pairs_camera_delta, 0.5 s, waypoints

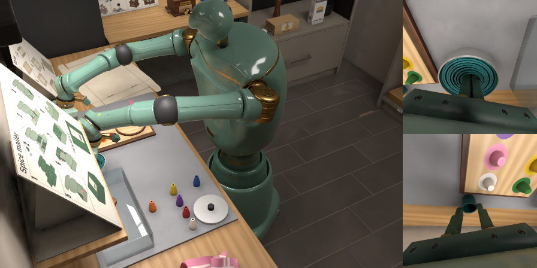R -553 -7 1558, -23 86 45, 73 46 -51, 33. L -408 119 1436, -20 74 64, 12 67 -74, 2. Base. Camera 1084, 0 -74 -67

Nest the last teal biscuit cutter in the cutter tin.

R: position x=+0 y=+0 z=+0 grip=-3 | L: position x=+1 y=-25 z=-21 rotation rx=+0.0 ry=+0.7 rz=+0.7 grip=+4 | base forward=+0 left=+0 turn_left=+0.0
